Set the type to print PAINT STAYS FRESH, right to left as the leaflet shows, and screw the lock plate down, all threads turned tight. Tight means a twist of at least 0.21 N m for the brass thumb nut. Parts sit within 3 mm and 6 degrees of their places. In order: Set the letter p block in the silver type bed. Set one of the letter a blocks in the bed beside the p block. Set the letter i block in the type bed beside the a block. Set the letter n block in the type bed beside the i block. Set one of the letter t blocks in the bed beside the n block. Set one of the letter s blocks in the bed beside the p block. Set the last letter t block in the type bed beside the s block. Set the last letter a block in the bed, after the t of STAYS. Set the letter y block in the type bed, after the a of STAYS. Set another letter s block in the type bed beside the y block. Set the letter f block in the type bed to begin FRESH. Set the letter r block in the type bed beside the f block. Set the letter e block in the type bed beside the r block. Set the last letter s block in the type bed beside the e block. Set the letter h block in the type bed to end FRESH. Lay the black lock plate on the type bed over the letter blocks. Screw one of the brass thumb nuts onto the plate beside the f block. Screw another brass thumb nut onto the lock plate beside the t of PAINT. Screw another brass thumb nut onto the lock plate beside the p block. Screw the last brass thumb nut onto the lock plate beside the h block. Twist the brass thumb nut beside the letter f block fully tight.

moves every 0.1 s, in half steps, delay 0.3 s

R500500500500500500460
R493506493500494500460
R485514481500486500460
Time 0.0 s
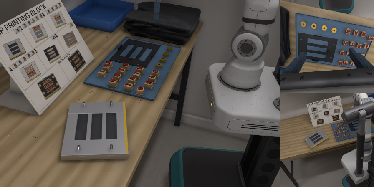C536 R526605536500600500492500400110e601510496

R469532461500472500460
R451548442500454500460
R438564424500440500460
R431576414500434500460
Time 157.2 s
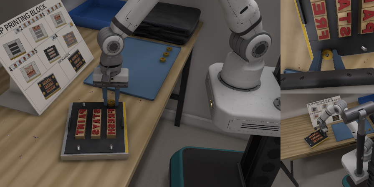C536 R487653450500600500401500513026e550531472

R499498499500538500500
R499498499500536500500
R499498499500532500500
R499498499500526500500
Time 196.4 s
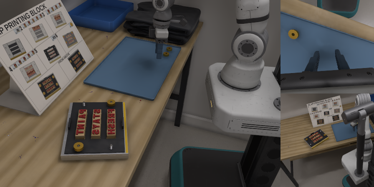C536 R533647533500600499516499401039e582514506

R523534555501476499500
R509522527503488500500
R501508510
hold
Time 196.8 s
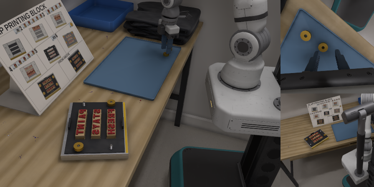C536 R542653550500600499541499409039e579517517

hold
hold
hold
R499500501
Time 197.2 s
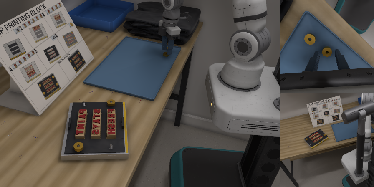C536 R542654551500600500543500410039e579518518

hold
hold
hold
R499510499
R499520499500498500494
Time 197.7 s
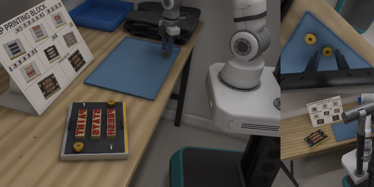C536 R541655551500600500543500410039e579518518

R500522500
R500518500
hold
hold
hold
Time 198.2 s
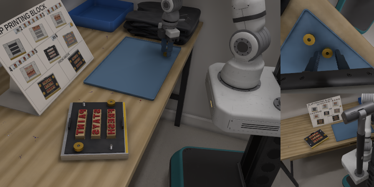C536 R541658551500600500544500410033e576520521

R501500501500500500487
hold
R500500500
hold
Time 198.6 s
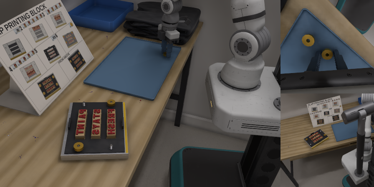C536 R541659551500600500544500410026e575520521

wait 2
R500482500
R499464499
R493444493500494500500
R485438481500486500500
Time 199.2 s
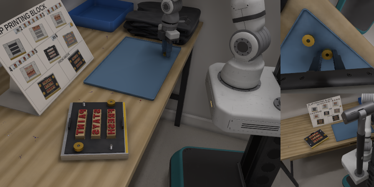C536 R541659551500600500544500410026e576519520

R465450456500466500500
R446470430499446499500
R428490408499430499500
R420498397500422500500
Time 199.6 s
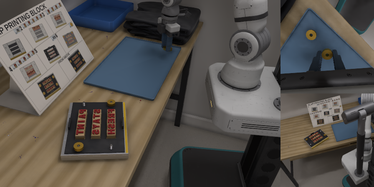C536 R538647547500600500554500416026e583515512

R418500391499416501500
R416500389499416501500
R416502389499416501500
R416502389499416501500
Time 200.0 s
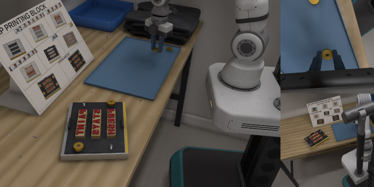C536 R523645526501600501589500455026e577515504

R416502389497416500500
R415500391497416500500
R415502391499414501500
R416502389499416501500
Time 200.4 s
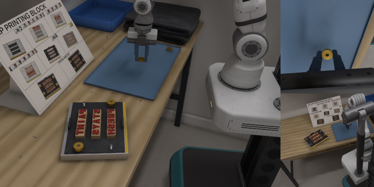C536 R508645507500600501600500506026e568518496

R416502389499416501500
R415502391499416501500
R415502391499416501500
R415502391497416500500
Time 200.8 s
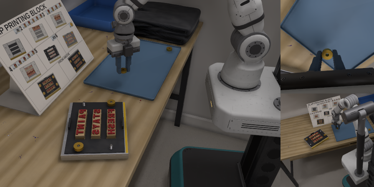C536 R491645484501600500579499561026e557524487

R419508395497420500500
R427514404499426501500
R445516429499444501500
R463514455500464500500
